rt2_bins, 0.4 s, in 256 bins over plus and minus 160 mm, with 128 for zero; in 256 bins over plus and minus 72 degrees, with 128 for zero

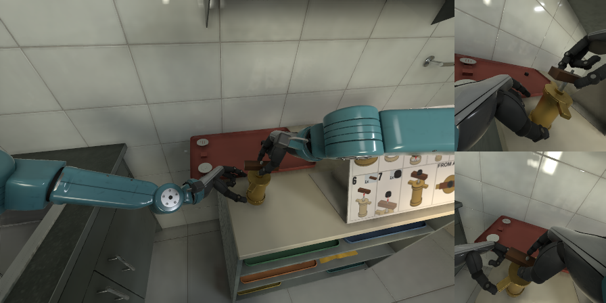R 474 -160 150, 11 39 -92, 98 -21 3, 20, tips 15 23 124, 15 71 126, 7 44 66. L 484 -115 56, -22 -88 -42, -97 25 -1, 52, tips 15 -1 124, 15 -93 125, 6 -43 74. Base. Head -10 40. Camera 184 -15 455, 75 -13 -64, -17 -98 0

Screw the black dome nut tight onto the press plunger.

0 128 128 130 128 128 128 198 128 128 128 128 128 128 128 127 131 128 128 128 128 128 128 116 128 128 128 128 128 128 128 128 128 128 128 128 128 128
